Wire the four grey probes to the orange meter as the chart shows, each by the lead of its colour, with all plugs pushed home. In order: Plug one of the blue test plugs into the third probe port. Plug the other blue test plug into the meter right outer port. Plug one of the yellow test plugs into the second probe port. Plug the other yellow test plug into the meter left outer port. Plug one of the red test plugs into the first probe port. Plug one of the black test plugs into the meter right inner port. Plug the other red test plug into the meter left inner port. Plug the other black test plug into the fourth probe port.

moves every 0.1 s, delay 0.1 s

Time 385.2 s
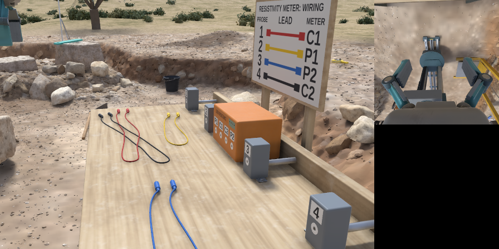C517 R406513443501600500525500403096e383467441

hold
B504500500
B516500500
B531500500
B545499500
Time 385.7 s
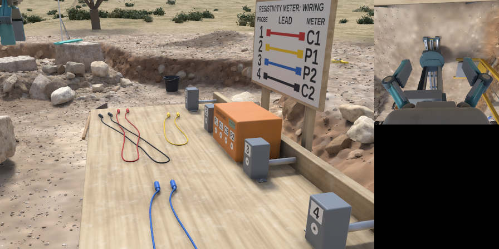C517 R409512444501600500525500403096e385467442

B554499500
B559500500
B559500500
B555499500
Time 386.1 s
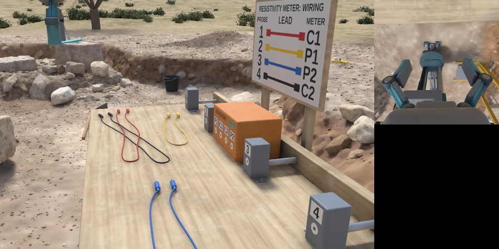C517 R435513451501600500525500403096e412467449

B545499500
B532500500
B516500500
hold
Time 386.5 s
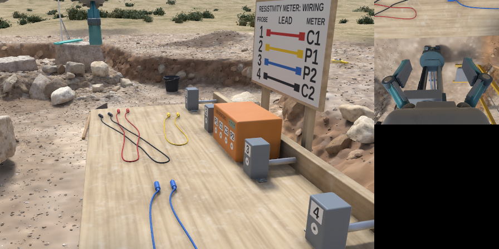C517 R450513454500600500525500403096e427467452

hold
hold
hold
hold
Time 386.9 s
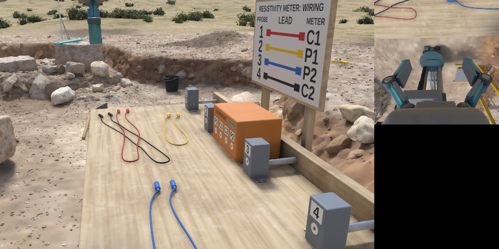C517 R449513454501600500525500403096e426467452

hold
hold
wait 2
R506509498500494499460
R513519496501488497460
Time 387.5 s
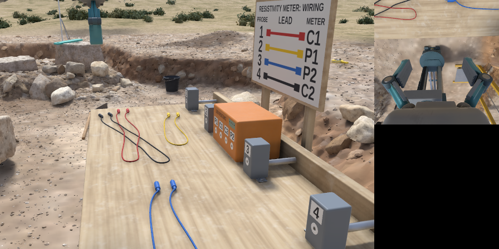C517 R449513454501600500525500403096e427467452

R519529494501482496460
R522533493502479496500
R523534492502478495500
R524535492503477495500
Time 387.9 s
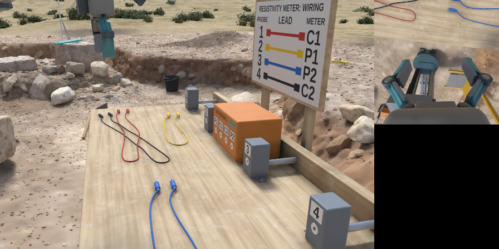C517 R456523452504600502545500411095e431477448

R524536492503477495460
R524535492503477496460
R524535492503477496461
R524535493504477496500
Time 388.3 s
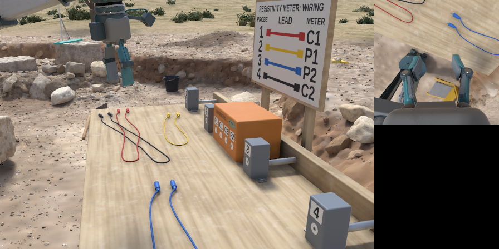C517 R463534449508599507566500424053e435485445

R524536492504477496500
R524536492504477497500
R523536493504477497500
R523535493504478497500
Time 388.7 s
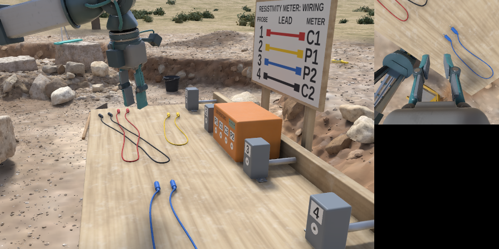C517 R472546447509599514584500446028e442496439

R523535493505478497500
R523535493505477498500
R522536492505477499500
R522536492505477499500
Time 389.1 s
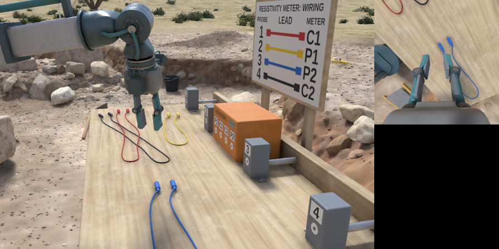C517 R481561444506597523597500474028e454510432

R521537493505477499500
R521537494505477499500
R520537494505478500500
R518536493505479500500
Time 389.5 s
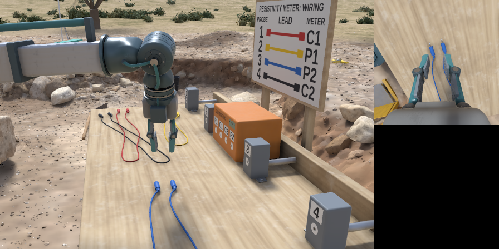C517 R489574442499595530600500502028e466522426

R515530494504483500500
R510523496502489500500
R506513498501495500500
hold
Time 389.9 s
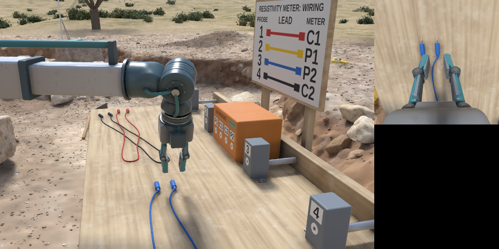C517 R493584440493594533598500521028e473531424

hold
hold
R499507504500501500500
R498516507500502500500
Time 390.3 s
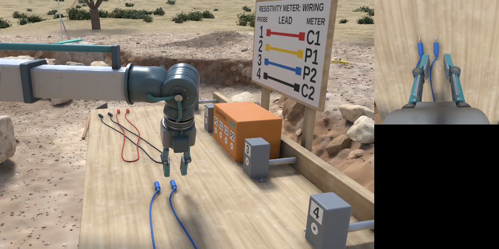C517 R494585440493594534598500522028e473531423

R497522510
R497523509500502500500
R498520507
R499515505
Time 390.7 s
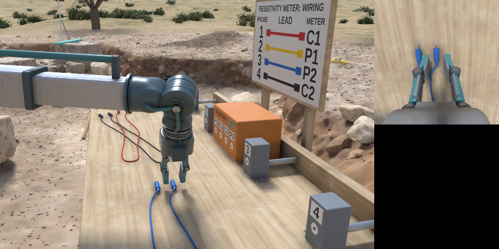C517 R493592443493594534598500519028e472537426

R499509503
R500505502
hold
R500501500
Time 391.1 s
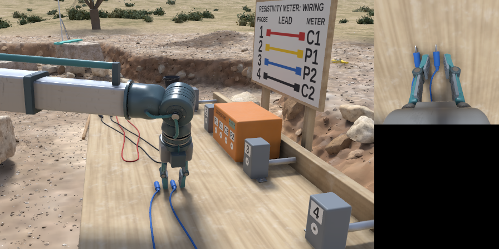C517 R493595444493594534598500519028e472540427

R500500500500500500472
hold
R500500500
hold
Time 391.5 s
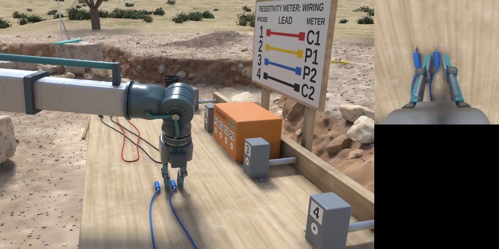C517 R493595444493594534598500519014e471540427

hold
hold
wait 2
R502492501500502500500
R505484503500504500500
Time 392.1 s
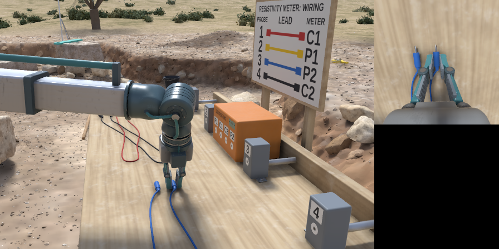C517 R493595444493594534598500519012e471540427

R508479505500511500500
R509479505500517500500
R511480505500522500500
R511482506500523500500
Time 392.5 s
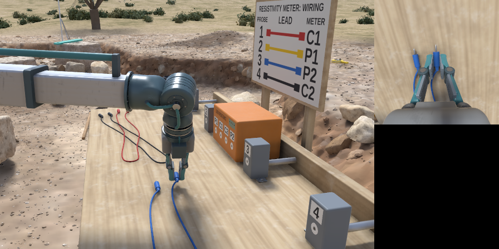C517 R495588446498594534600500505012e471534428

R513484507500524500500
R515485508500524500500
R517487509500524500500
R518490509500523500500
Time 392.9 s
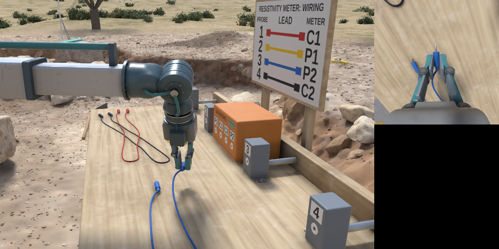C517 R500582448508594533597500476012e471529431

R518494510500523500500
R519497509500523499500
R519499510500524499500
R520501510500524500500
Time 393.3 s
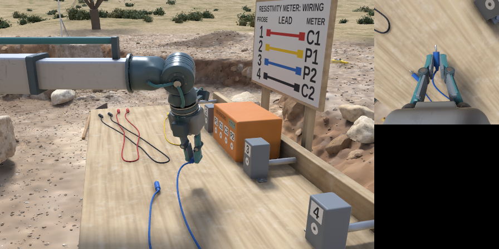C517 R506580452517594530587500450012e472527436

R520502510500524500500
R520503509500523500500
R520504509500523499500
R519505508500523500500
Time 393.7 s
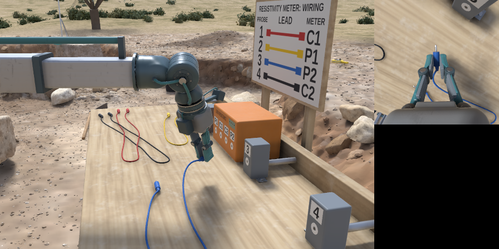C517 R513581455525594524569500427012e475528442

R520506507500524500500
R520507506500524500500
R519508506500524500500
R519509506500523499500
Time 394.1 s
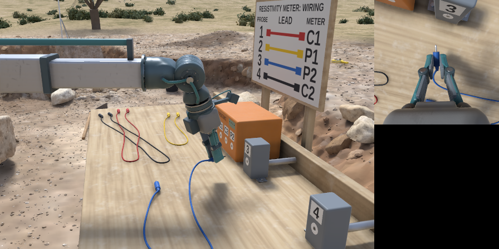C517 R520583458531594515545500411012e479530449

R517509504500518499500
R515508503500513499500
R509505502500507500500
hold
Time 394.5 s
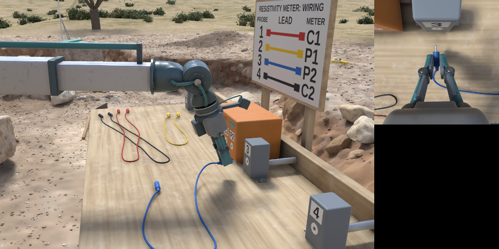C517 R526586459534594509525500403012e482533453

R501500501
hold
hold
R507500502
R513500503
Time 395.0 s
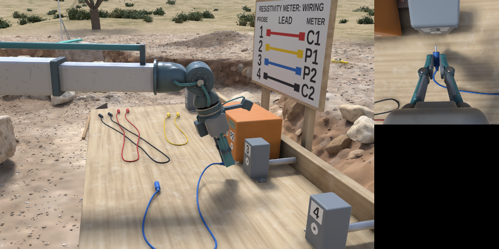C517 R527587460534594508524500403012e483533453

R517501504
R515501503
R512500502
R510499502
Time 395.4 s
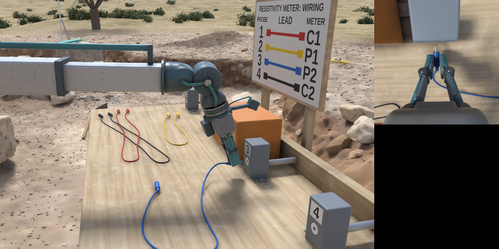C517 R532587461534594508524500403012e488533455

R507500502
hold
hold
hold
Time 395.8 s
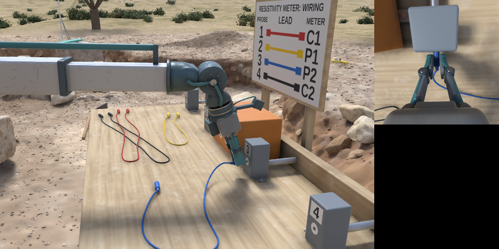C517 R534587461533594508524500403012e490533455

R505500502
R509501502501500498500
R512501503
R514501503501500497500
R513501503
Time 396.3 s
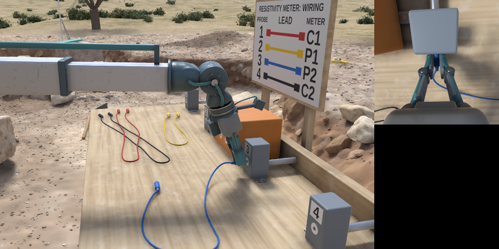C517 R535587462534594508524500403012e491533455

hold
hold
R504500501500500498500
R500500500500500499500
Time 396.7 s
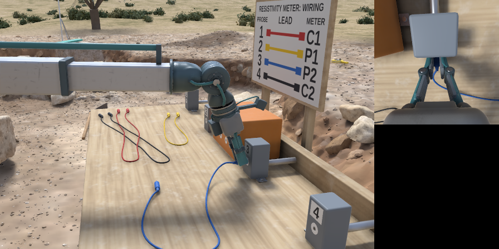C517 R535587462533594508524500403012e492533455

R499500500
hold
hold
R499500500500500500516
hold
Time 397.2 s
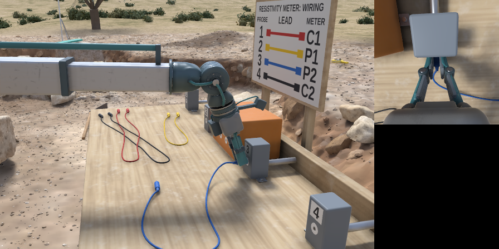C517 R535587462534594508524500403012e491533455

hold
hold
hold
hold
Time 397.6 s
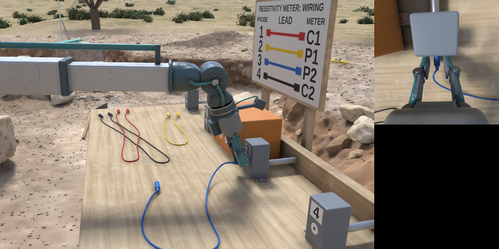C517 R535587462534594508524500403028e491533455

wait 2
R494492498
R487485497500499500500
R481481494500493500500
R479483493500487500500
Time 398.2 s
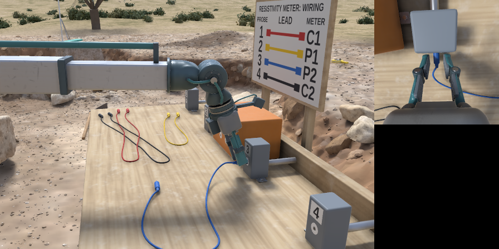C517 R533584461534594508524500403028e487530454

R478488492500482501500
R477491492500479501500
R476493491500478500500
R476494489500477500500
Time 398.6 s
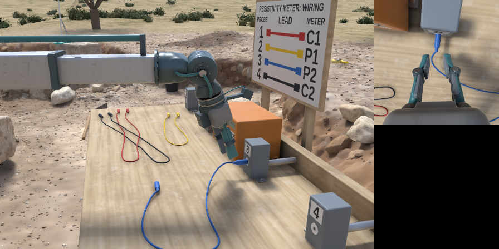C517 R525579458531594515545500411028e481526447

R476495489500477500500
R476497489500477500500
R476498489500477500500
R476499489500477500500
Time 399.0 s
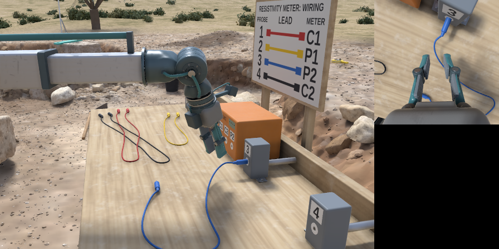C517 R516578454526594523568500426028e476525440

R476500489500477501500
R476501489500478501500
R476501488500478501500
R476501489500478500500
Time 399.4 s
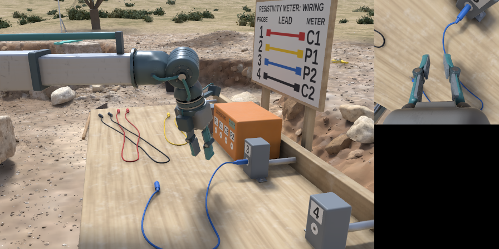C517 R508578450518594529585500448028e472525434

R476502489500477500500
R476503489500477500500
R476504489500477500500
R475504489500477500500
